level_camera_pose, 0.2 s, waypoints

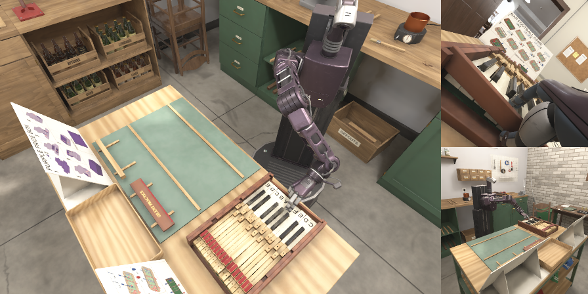R 284 926 460, -32 92 -24, -72 -40 -56, 42, tips 12 22 105, 22 75 108, 11 78 107, -8 34 52, -17 30 49. Base. Camera 967, 0 78 62, 100 0 0
R571731365468592476428460444042t500500500i500500500m500500500r500500500l500500500 B500500500

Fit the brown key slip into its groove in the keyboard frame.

R571731365468592476428460444043t500503499i500504499m500505499l501500500
